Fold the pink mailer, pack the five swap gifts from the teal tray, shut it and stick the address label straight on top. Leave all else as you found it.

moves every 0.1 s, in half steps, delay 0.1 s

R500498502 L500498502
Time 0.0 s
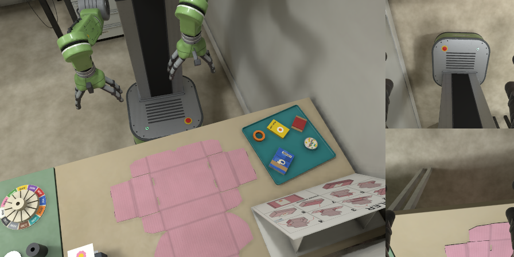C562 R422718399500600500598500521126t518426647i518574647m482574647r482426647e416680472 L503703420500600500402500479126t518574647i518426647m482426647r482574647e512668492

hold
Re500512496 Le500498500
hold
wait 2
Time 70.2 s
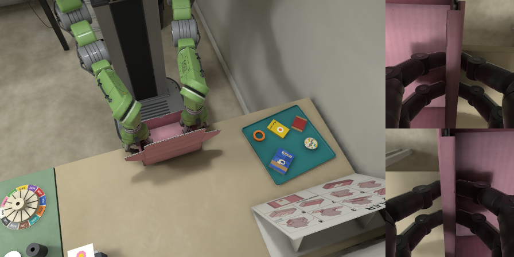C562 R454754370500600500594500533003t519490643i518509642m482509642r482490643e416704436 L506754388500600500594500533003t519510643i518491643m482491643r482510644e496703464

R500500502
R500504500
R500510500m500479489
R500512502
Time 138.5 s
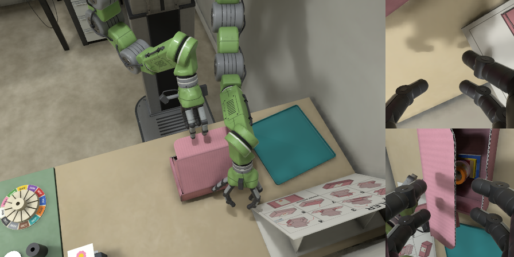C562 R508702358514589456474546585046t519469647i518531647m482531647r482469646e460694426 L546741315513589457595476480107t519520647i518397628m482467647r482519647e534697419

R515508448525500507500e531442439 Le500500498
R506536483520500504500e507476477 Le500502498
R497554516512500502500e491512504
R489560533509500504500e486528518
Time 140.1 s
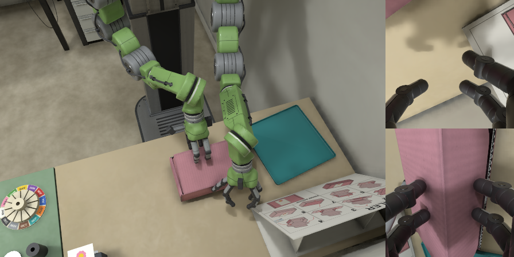C562 R510729351509595470472531591049t519468647i518533647m482533647r482469646e460701424 L546741315513589457595476480107t519520647i518397628m482467647r482519647e534697419

R500520502500500500500m500496499 Li500497497
R496520509490500498500i500496500
R495522513485500495500m500495500 Li500498498
R495526513483500494500i500495500e479538534 Li500499499
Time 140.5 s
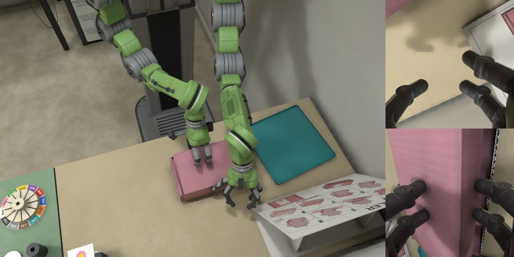C562 R510732351509595469472532591049t519469646i518533646m482533647r482468646e459703425 L546741315514589457595476480107t519520647i518397628m482467647r482519647e534697419

R498522512486500497500t499502501m500494500e482534527 Li500499500e501498496
R498514508494500499500i500494499m500494499r500503500 Li500501501
Rm500494499
Rt500503500r500504500 Li500499500
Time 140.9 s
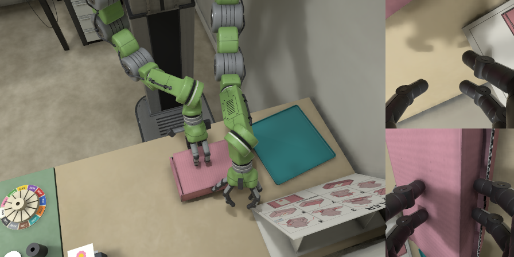C562 R509735353512591461473541587049t518467647i518532647m482532647r482467647e455709431 L546741315514589457595476480107t519520647i518397629m482467647r482519647e534697419

Rt500504500m500494499r500505500
R499504504504500501500i500494499 L508492502t500503500i500532517m500504500r500504500
R496502509512500502500t500505499m500493498r500505500 L532468502i500538517m500505500
R493502513521498506500r500506500 L557448510502500500500i500536513m500505500
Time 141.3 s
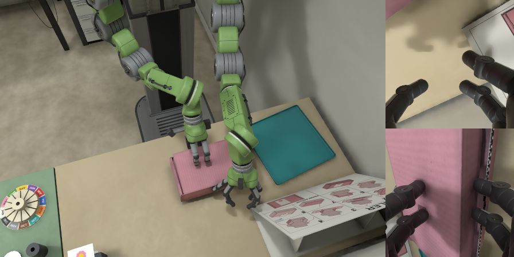C562 R509735353512591461473540587048t518467647i518532647m482532647r482467647e455709431 L547741315513589457595476480102t519521647i518402633m482468647r482520647e535697419

R496500511531498510500 L570442537507498504500i500519503m500505500
R498502510534500511500r500507499 L570448565515496507500i500513501m500505500
R498504510534500511500m500498500r500507499 L563454580521496508500i500513501
R496510509531500508500t500499500i500503500m500503501 L548462587527496508500i500513500m500503500
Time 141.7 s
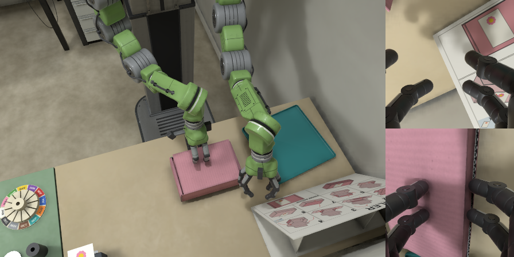C562 R508736356505598483471518594039t518472646i518527646m482526645r482469647e460701422 L562729325511592463596481480065t519523647i518441647m482475647r482523647e543695421

R496514507523500507500t500497501i500504501m500505502r500505499 L520476594535498509500i500512500
R497514505515500505500 L495490597538498512500i500511500
R497516505509500504500r500503499 L483498596542498513500i500512500
R497516505506500501500i500501500m500501500r500502500 L483500586539500510500i500512500
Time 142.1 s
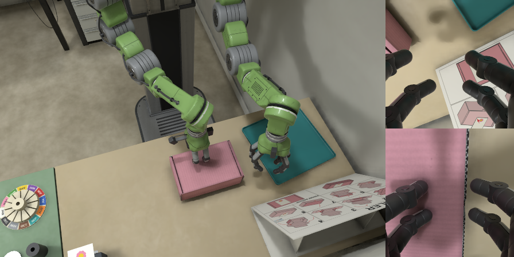C562 R508739357501600498470502595045t518469647i518530647m482530647r482472646e462697418 L565725345504599486597493479051t519523647i518456647m482477647r482523647e545691425

R497512504r500499500e501506496 L488498549523500507500i500512500e498462508
R497502504r500497501 L494500517510500502500i500512500
R498486502r500496501 Li500512500
R500466502t501502499r500497500 Lt500497499i500503499m500505499r500495499
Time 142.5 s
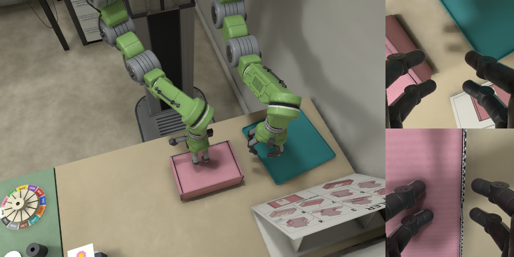C562 R508740358500600500470500595047t518468647i518531647m482531647r482472647e462697418 L563725354500600499598500478037t519523647i518470647m482477647r482523647e545686426

R500444500r500498500 Lt499500500i500498500m500499500r500500499
R500442502 Li500503500m500499500r500501500
R500464502 Lr500502500
Lt500501500
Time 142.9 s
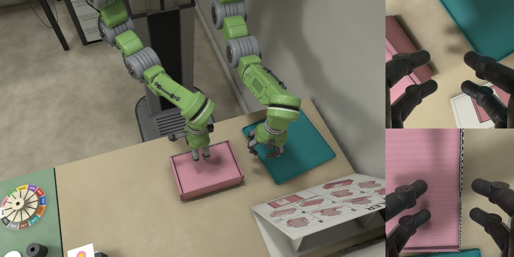C562 R508731358500600500470500595045t519470646i518531647m482531647r482469647e463692417 L563725354500600500598500478034t518522646i518472647m482478646r482522646e545686426

hold
R498500502
hold
R488500489493496505500t499503501i500496500m500496500r500504500 L492498498t500496500i500504500m500504500r500497500
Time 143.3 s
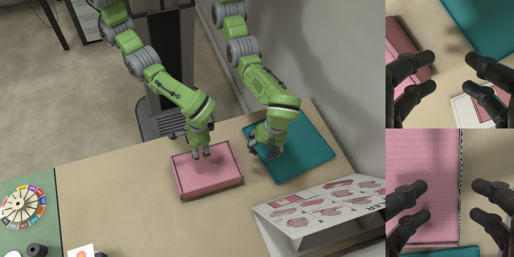C562 R508730358500600500470500595045t519470646i518531647m482531647r482469647e463691417 L563725354500600500598500478030t518523646i518477647m482477646r482523646e545686426

R459506451476486520500t499504501i500495500m500495500r500505500 L476498489i500505500m500505500r500496500
R432508415463476533500t500504500i500495500m500494500r500505500 L462500478498500500500t500496500i500505500
R423500397455472540500t500505500i500495500m500495500r500505500 L455502472496500499500t500496500i500505500m500505500r500496500
R421486394454470544500t500506498i500493498m500493498r500507498 L453502470496502499500t500498499i500503499m500503499
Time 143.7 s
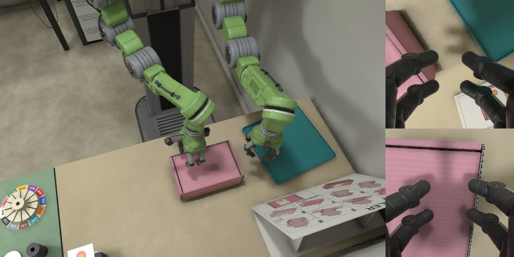C562 R498731344485597481458511590037t518474647i518526647m482526647r482474647e463694416 L557725351500600499598500478021t518519646i518481647m482481646r482519646e542686423

R423472397454470544500t500501500i500499500m500499500r500501500 L455500472496502499500t500492497i500512495m500512495r500488496
R427462398456470546500t500504499i500495499m500494499r500505499 L454500474t500499500i500501500m500501500r500498500
R430452400456470548500t500509497i500487496m500487496r500513496 L454500474496500499500t500496499i500507498m500507498r500493498
R434442401457468551500t500500501i500501501m500501501r500499501 L460500476t500504502i500495503m500495503r500504502
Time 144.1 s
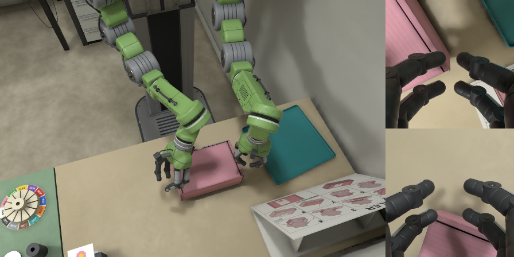C562 R483726324466581451437519575029t518477646i518522646m482522646r482478646e462697416 L549726345501600497597499477008t518513645i518489644m482489644r482512644e539686420

R437434406459466553500t500497501m500505501 L478500487t500502502
R441424409460466557500
R444418413461464563500i500503501
R449416418461462570500i500501500r500499500
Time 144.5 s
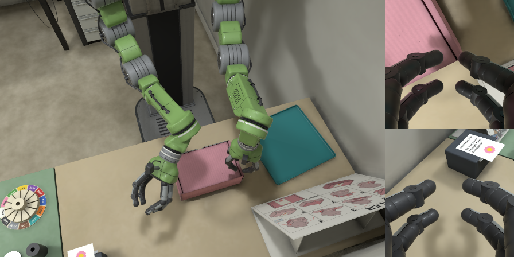C562 R469711301457547423416509553028t518478646i518522647m482521646r482478647e458700415 L544726341501600496597498477015t518516647i518485647m482485647r482515646e537686417

R454422425465460574500 Lt500500499
R456432434470460578500 L500498502
R460450447476460579500
R459472459483460582500
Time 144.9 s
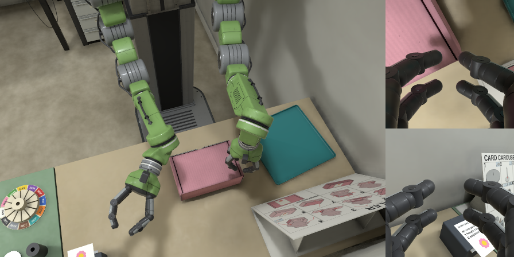C562 R460694284468505406409471530030t518477646i518523647m482523646r482477647e452704414 L544726341501600496597498477016t518516646i518484647m482484647r482516646e537686418

R455500471491462584500
R444526483498462583500
R429556498506464581500
R418578512513466576500
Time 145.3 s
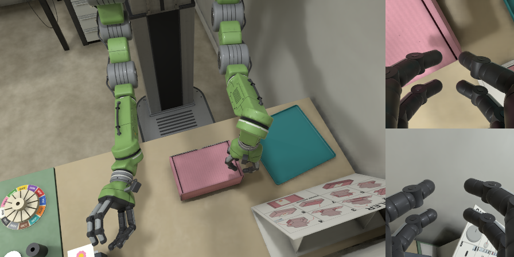C562 R451693276498488401436424511030t518477646i518523647m482523646r482477647e442704415 L544726341501600496597498477016t518516646i518484647m482484647r482516646e537686417

R415592526520470565500e452476505
R413598537523476556500
R412598543525480546500
R414592550525482540500
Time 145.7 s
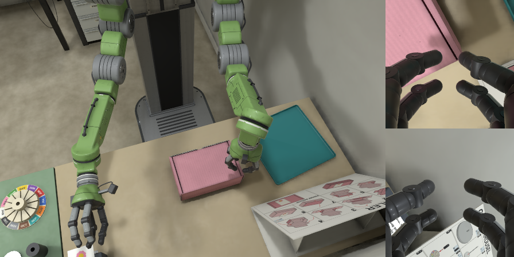C562 R431715282523508403485402488030t518477646i518523647m482523646r482477647e430699418 L544726341501600496597498477016t518516646i518484647m482484647r482516646e537686417

R417588559526484534500
R428580553521488527500
R461562523508494512500
R493546493494498501500 Le500488502
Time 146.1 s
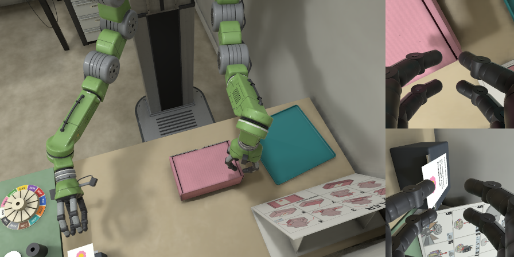C562 R416732291529528408507404473030t518477646i518523647m482523646r482477647e426699420 L544726341501600496597498477016t518516646i518484647m482484647r482516646e537686417

R507540483488500498500
R507534485488502498500
R504518493
hold
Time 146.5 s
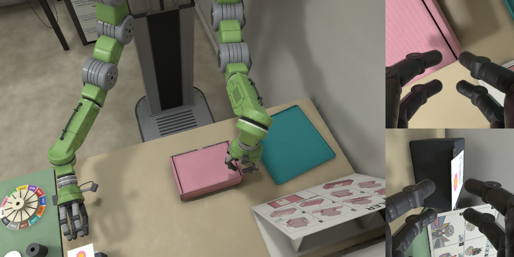C562 R416742289530522407507402479030t518477646i518523647m482523646r482477647e424704416 L544726341501600496597498477016t518516646i518484647m482484647r482516646e537685418

hold
hold
hold
hold
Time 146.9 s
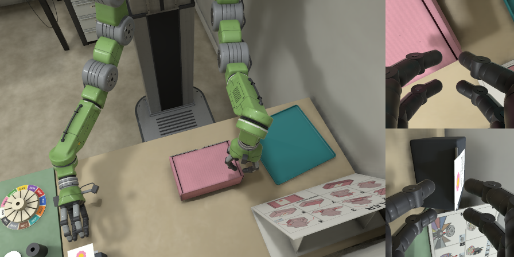C562 R416742288529521407507402480030t518477646i518523647m482523646r482477647e424705416 L544726341501600496597498477016t518516646i518484647m482484647r482516646e537685418

R504498503
L504498503
hold
hold
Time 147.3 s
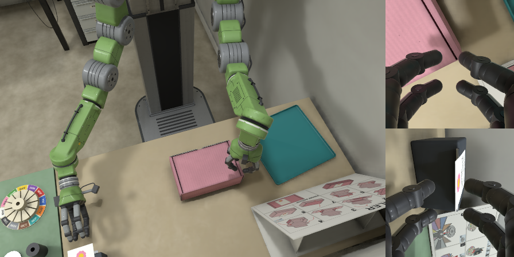C562 R416742288529521407506402480030t518477646i518523647m482523646r482477647e424705416 L544726341501600496597498477016t518516646i518484647m482484647r482516646e537685418

hold
R507498485
R513498468
R513496466
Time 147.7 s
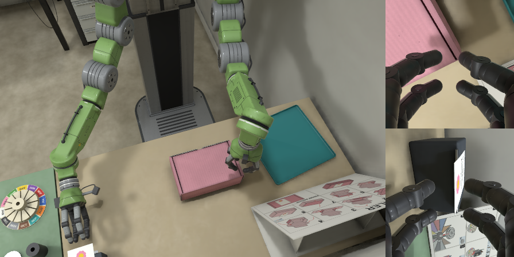C562 R417742285529521407506402480030t518477646i518523647m482523646r482477647e424704412 L544726341501600496597498477016t518516646i518484647m482484647r482516646e537685418

R510496471 L502500502
R509496477
R510496482
R506496489
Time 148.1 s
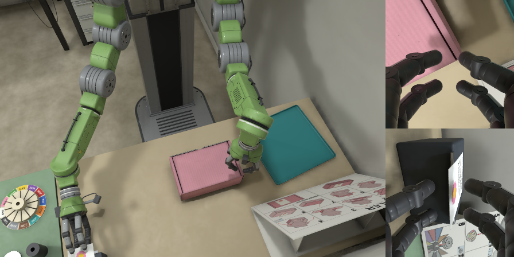C562 R419742279530521407506402480030t518477646i518523647m482523646r482477647e423703407 L544726341501600496597498477016t518516646i518484647m482484647r482516646e537685418

hold
hold
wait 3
Rt500504500i500495500m500495500r500505500
hold
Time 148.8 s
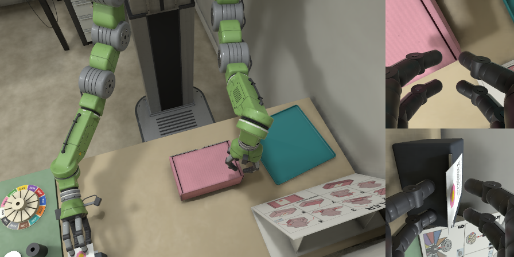C562 R419742278529521407506402480030t518477646i518523647m482523646r482477647e423703406 L544726341501600496597498477016t518516646i518484647m482484647r482516646e537685418

Rt500504500i500495500r500505500
Rt500504500i500495500m500495500r500505500
Rt500504500i500495500m500495500r500505500
Rt500504500i500495500r500505500
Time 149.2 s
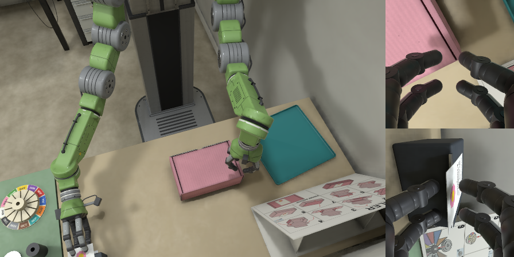C562 R419742278529521407506402480018t518483646i518517647m482517646r482483647e423703406 L544726341501600496597498477016t518516646i518484647m482484647r482516646e537685418

Rt500504500i500495500m500495500r500506500
Rt500504500i500495500m500495500r500506500
Rt500504500i500495500m500495500r500506500
Rt500504500i500494500m500495500r500506500
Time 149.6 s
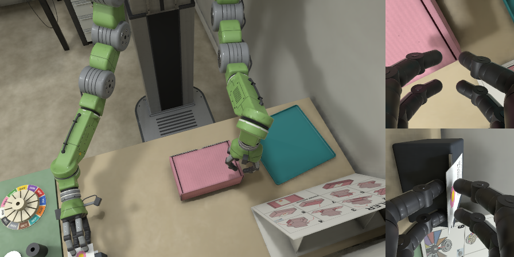C562 R419742278529521407506402480006t518489646i518510647m482511647r482491647e423703406 L544726341501600496597498477016t518516646i518484647m482484647r482516646e537685418

Rt500504500i500494500m500495500r500505500
Rt500504500m500495500
R501496504t500504500i500499499m500500499r500501499
R500492508t500501500i500496498m500497499r500505498
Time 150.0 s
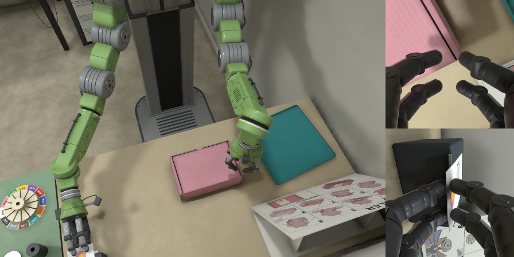C562 R419742278529521407506402480000t518492647i518507648m482508647r482493648e423703406 L544726341501600496597498477016t518516646i518484647m482484647r482516646e537685418

R497488514t500505498i500489495m500491496r500511495
R496482520t500509495i500483492m500484493r500517492
R495474525t500511494i500482491m500483491r500518491
R495464524
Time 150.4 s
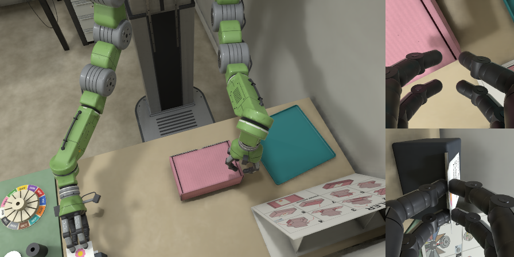C562 R418739282529521407506402480000t518493646i518505646m482507646r482495647e424703411 L544726341501600496597498477016t518516646i518484647m482484647r482516646e537685418

R495462525i500484492
R494460527
R503446523504498501500
R520424514516498503500
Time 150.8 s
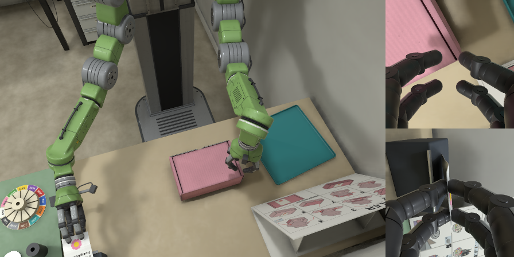C562 R417730287529523407507403478000t518493646i518504646m482507646r482495647e425701417 L544726341501600496597498477016t518516646i518484647m482484647r482516646e537685418

R552428517519500506500
R588456528513500505500
R615480536507500504500
R623488539506500501500
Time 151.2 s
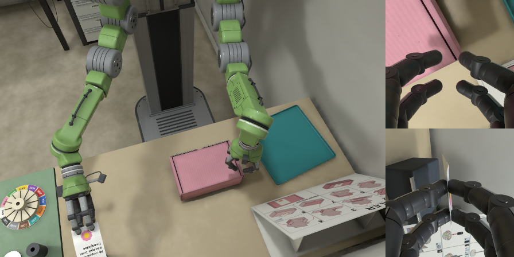C562 R431721291528533410510406469000t518493646i518504646m482507646r482495647e430694421 L544726341501600496597498477016t518516646i518484647m482484647r482516646e537685418

R623492539506500501500e534506544
R622494541506498501500
R622494541504498501500
R620492541504500501500
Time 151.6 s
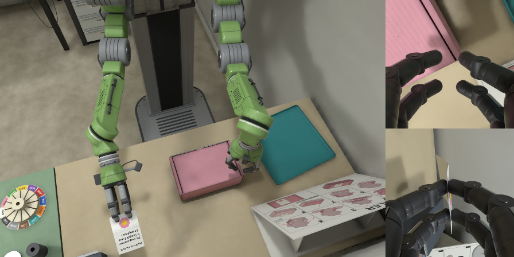C562 R457720300528537411511407464000t518493646i518504646m482507646r482495647e437694432 L544726341501600496597498477016t518516646i518484647m482484647r482516646e537685418

R620496545504500501500
R614496552504498501500
R604500562
R594502572500500500500
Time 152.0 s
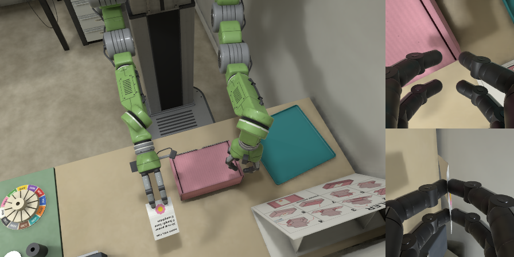C562 R482719310528540413512408462000t518493646i518504646m482507646r482495647e441691438 L544726341501600496597498477016t518516646i518484647m482484647r482516646e537685418

R588502579498500500500
R585504584496500499500
R579506585
R571508584496500497500
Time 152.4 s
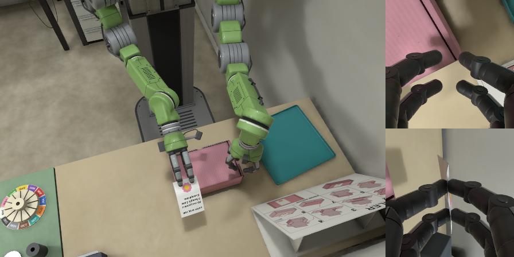C562 R503720330527538412512408463000t518493646i518504646m482507646r482495647e440694447 L544726341501600496597498477016t518516646i518484647m482484647r482516646e537685418

R557510581
R539516579
R523520578498498500500
R515522578
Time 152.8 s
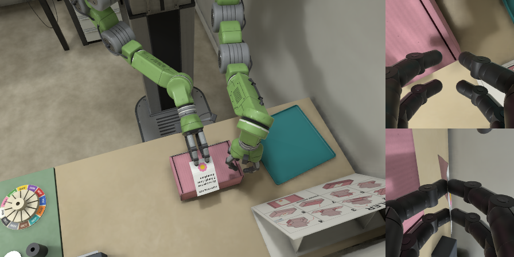C562 R512723345527537411511407465000t518493646i518504646m482507646r482495647e437697451 L544726341501600496597498477016t518516646i518484647m482484647r482516646e537685418

R510516561498500500500
R504508529
R501504506
Rt500509496m500483492r500517491
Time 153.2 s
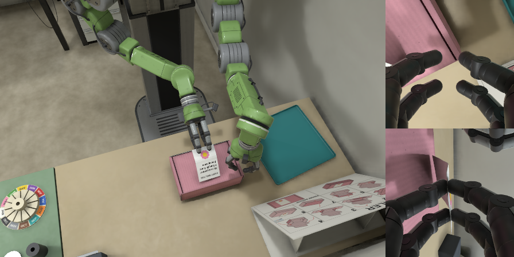C562 R513725355528536411511407466000t518493646i518504646m482507646r482495647e432699454 L544726341501600496597498477016t518516646i518484647m482484647r482516646e537685418

hold
hold
hold
hold
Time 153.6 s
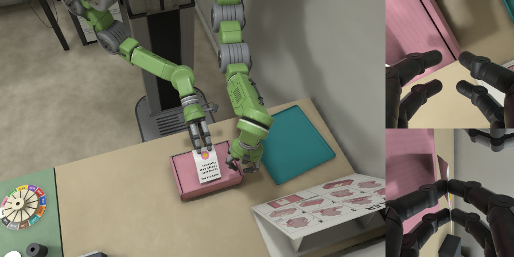C562 R513726355528536411511407466000t518493646i518504646m482507646r482495647e432699454 L544726341501600496597498477016t518516646i518484647m482484647r482516646e537685418

R498500502
hold
hold
hold
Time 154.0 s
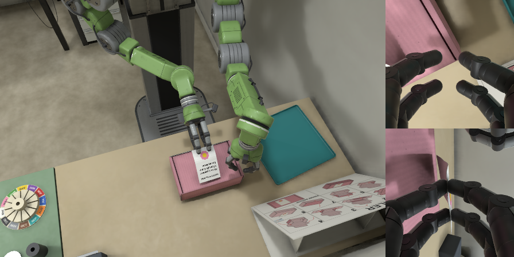C562 R513726355528536411511407466000t518493646i518504646m482507646r482495647e432699454 L544726341501600496597498477016t518516646i518484647m482484647r482516646e537685418

R503512495 L465504491
R504526489 L430510482
R500530490 L415514477
R498524498 L417516477
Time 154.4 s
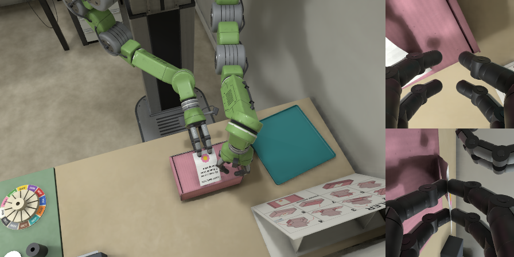C562 R514729353528536411511407466000t518493646i518504646m482507646r482495647e433700453 L535728338501600496597498477016t518516646i518484647m482484647r482516646e534685416

R500512502e500520500 L430520482498500500500e480496490
L447528487
L473536494
R502498502 L492538498
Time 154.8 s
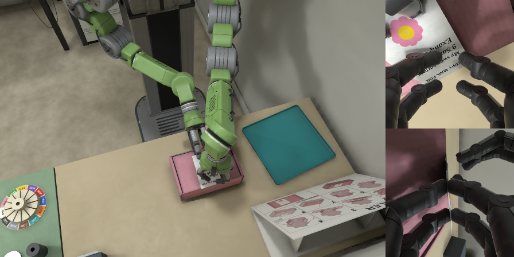C562 R513732352528536411511407466000t518493646i518504646m482507646r482495647e433703453 L521734334502600496597497477016t518516646i518484647m482484647r482516646e527684412

L502534502
L502524502
L502512502
Li500499500
